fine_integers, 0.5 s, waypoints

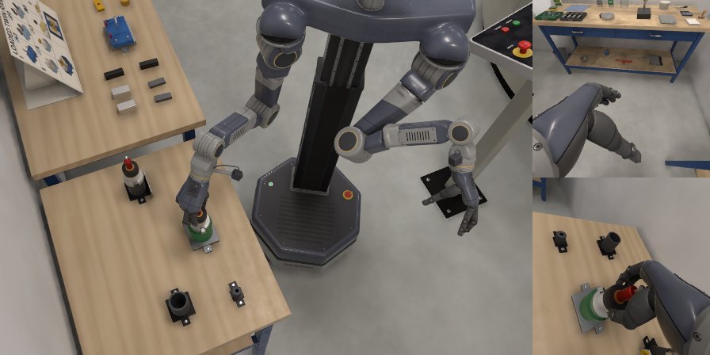R 436 -383 974, 0 0 -100, 95 -31 0, 41, tips 15 19 124, 24 75 125, 5 74 125, -10 42 57, -22 41 52. L 425 286 1154, 40 -38 -83, -56 -82 10, 96, tips 15 12 123, 21 -106 124, 4 -106 125, -13 -107 122, -28 -104 102. Base. Camera 1043 -180 2366, -48 -1 -88, -13 99 6
43650,-38289,97358,-25409,-18441,1,4101,1547,1860,12420,2407,7497,12528,491,7426,12544,-966,4160,5687,-2163,4113,5155,42530,28649,115351,26697,-7785,7421,9600,1503,1196,12309,2112,-10563,12425,398,-10617,12531,-1256,-10691,12154,-2815,-10436,10223,0,0,0

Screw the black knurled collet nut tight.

43714,-38176,97469,-30289,-8387,45,2803,1576,2304,12324,2332,7271,12481,532,7173,12446,-1064,4246,5601,-2129,4110,5150,42500,28611,115368,26684,-7785,7440,9600,1502,1196,12310,2112,-10562,12425,398,-10616,12531,-1257,-10691,12154,-2816,-10435,10223,3,-8,6
